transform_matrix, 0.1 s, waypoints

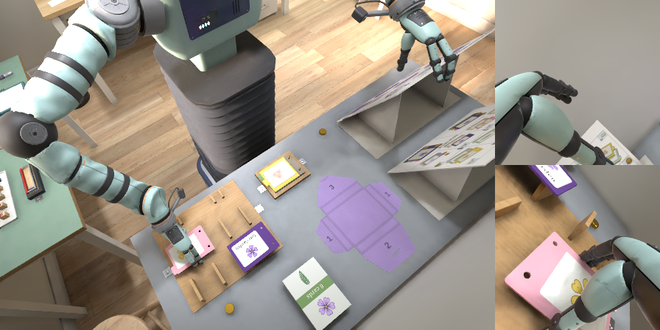R 421 -387 16, 6 0 -100, 100 0 6, 81, tips 12 -12 103, 18 89 104, 4 84 105. L 525 209 390, 43 -6 -90, -89 14 -43, 81, tips 13 10 103, 18 -89 104, 3 -89 105. Base. Camera 714 -304 819, -45 22 -86, 57 82 -9
right matrix: 0.001 0.998 0.062 0.421 1.000 -0.001 0.001 -0.387 0.001 0.062 -0.998 0.016; gripper: 0.081; thumb: 0.012 -0.012 0.103; index: 0.018 0.089 0.104; middle: 0.004 0.084 0.105
left matrix: -0.150 -0.891 0.428 0.525 -0.989 0.136 -0.063 0.209 -0.002 -0.433 -0.902 0.390; gripper: 0.081; thumb: 0.013 0.010 0.103; index: 0.018 -0.089 0.104; middle: 0.003 -0.089 0.105
base: 0.000 0.000 0.000

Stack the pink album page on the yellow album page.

right matrix: -0.008 0.998 0.065 0.421 1.000 0.008 0.000 -0.387 0.000 0.065 -0.998 0.023; gripper: 0.071; thumb: 0.013 -0.004 0.105; index: 0.018 0.084 0.106; middle: 0.004 0.081 0.105
left matrix: -0.148 -0.892 0.427 0.524 -0.989 0.133 -0.065 0.209 0.001 -0.432 -0.902 0.390
base: 0.001 0.001 0.001
